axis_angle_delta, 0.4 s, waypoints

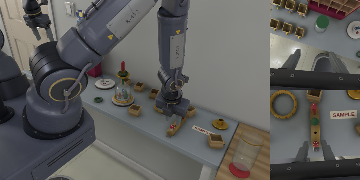R 416 -350 67, 33 2 -94, 4 -100 0, 33. L 369 344 259, 26 6 -96, 23 -97 0, 72. Base. Camera -191 -594 556, 71 50 -50, 59 -81 3

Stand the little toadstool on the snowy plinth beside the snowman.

right position: 0.1 -0.2 -2.6; rotation: -0.72 -0.54 -0.43 0.4
left position: 0.0 0.0 0.0
base: 0.0 0.0 0.0
